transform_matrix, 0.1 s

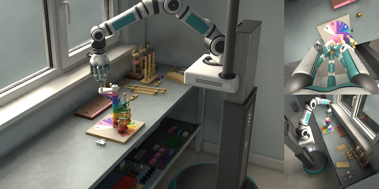R 563 407 1032, -3 0 -100, -96 -29 3, 9, tips 0 -12 147, 12 -4 147, 8 10 147, -7 9 147, -11 -4 147. Base. Camera -553 2126 1865, 41 -81 -41, -89 -45 0
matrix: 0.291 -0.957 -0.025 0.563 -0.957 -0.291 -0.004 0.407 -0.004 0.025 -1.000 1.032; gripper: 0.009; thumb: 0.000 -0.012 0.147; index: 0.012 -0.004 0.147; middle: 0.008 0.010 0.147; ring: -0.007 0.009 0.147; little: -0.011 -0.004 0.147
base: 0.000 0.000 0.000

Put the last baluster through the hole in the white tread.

matrix: 0.291 -0.957 -0.025 0.563 -0.957 -0.291 -0.003 0.407 -0.004 0.025 -1.000 1.032; gripper: 0.008; thumb: 0.000 -0.013 0.147; index: 0.013 -0.004 0.147; ring: -0.007 0.010 0.147
